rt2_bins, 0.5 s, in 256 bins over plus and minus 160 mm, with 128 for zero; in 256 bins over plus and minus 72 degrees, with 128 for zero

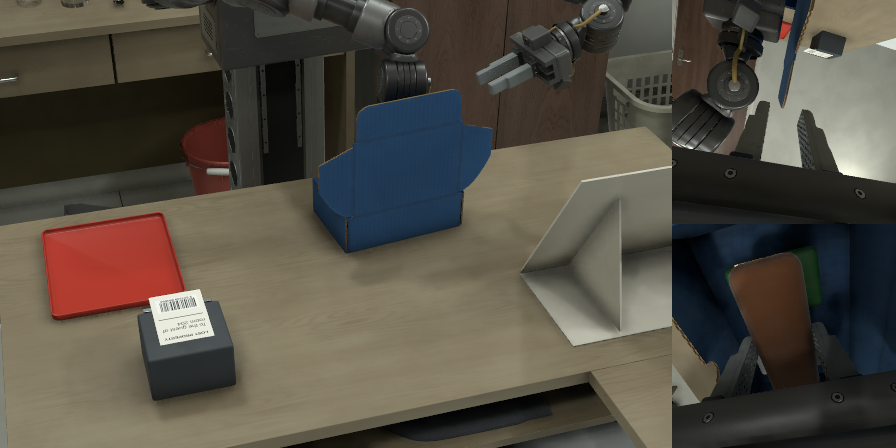R 570 -3 52, 0 -10 -99, 100 5 0, 54. L 641 142 271, 4 -95 -31, 100 5 0, 30. Base. Camera 2052 -632 1045, -79 28 -55, 34 94 0

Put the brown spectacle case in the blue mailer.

0 128 128 124 128 127 128 94 128 128 128 128 128 128 186 128 128 128
